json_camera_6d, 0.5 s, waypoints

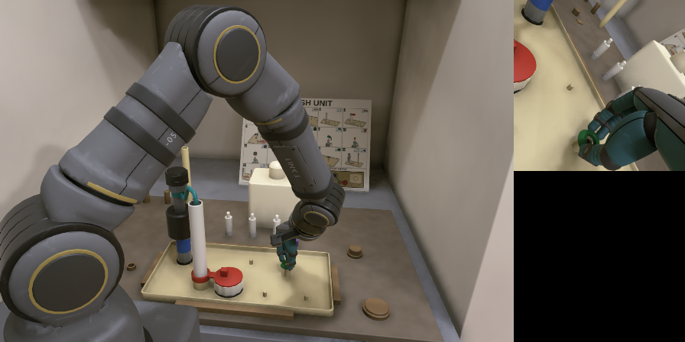R 62 185 770, 0 92 40, -31 -38 87, 16, tips 13 25 104, 18 53 105, 4 53 106. Base. Camera 541, 0 -92 -40
{"arm": {"position": [0.062, 0.185, 0.770], "rotation": [-0.951, 0.124, -0.282, -0.308, -0.378, 0.873], "gripper": 0.016, "thumb": [0.013, 0.025, 0.104], "index": [0.018, 0.053, 0.105], "middle": [0.004, 0.053, 0.106]}, "base": [0.000, 0.000, 0.000]}

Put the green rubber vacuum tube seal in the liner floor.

{"arm": {"position": [0.063, 0.188, 0.772], "rotation": [-0.951, 0.125, -0.282, -0.308, -0.379, 0.873], "gripper": 0.002, "thumb": [0.013, 0.029, 0.103], "index": [0.018, 0.050, 0.104], "middle": [0.003, 0.050, 0.104]}, "base": [0.000, 0.000, 0.000]}
